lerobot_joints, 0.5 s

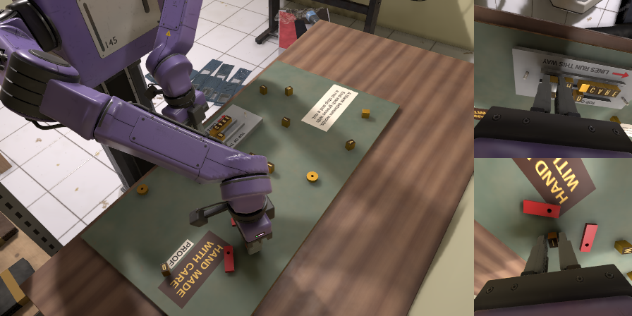R joints 104 15 42 57 -30 -75 -16, 638 -182 35, 0 0 -100, -90 44 0, 22. L joints 134 -12 49 107 -45 -47 104, 375 -62 58, 15 1 -99, -3 100 1, 13. Torso joints 713. Camera 871 -423 687, -46 46 -76, 76 64 -8
{"right_j1.pos": 103.7, "right_j2.pos": 14.9, "right_j3.pos": 42.5, "right_j4.pos": 56.9, "right_j5.pos": -30.1, "right_j6.pos": -75.3, "right_j7.pos": -16.0, "right_grip.pos": 23, "left_j1.pos": 133.6, "left_j2.pos": -12.5, "left_j3.pos": 48.9, "left_j4.pos": 107.4, "left_j5.pos": -44.8, "left_j6.pos": -46.7, "left_j7.pos": 104.4, "left_grip.pos": 14, "t1.pos": 713.1}

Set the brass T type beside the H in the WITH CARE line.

{"right_j1.pos": 103.6, "right_j2.pos": 14.8, "right_j3.pos": 42.4, "right_j4.pos": 56.9, "right_j5.pos": -30.2, "right_j6.pos": -75.0, "right_j7.pos": -16.1, "right_grip.pos": 23, "left_j1.pos": 126.1, "left_j2.pos": -7.7, "left_j3.pos": 49.2, "left_j4.pos": 102.7, "left_j5.pos": -38.1, "left_j6.pos": -53.0, "left_j7.pos": 96.4, "left_grip.pos": 6, "t1.pos": 713.1}
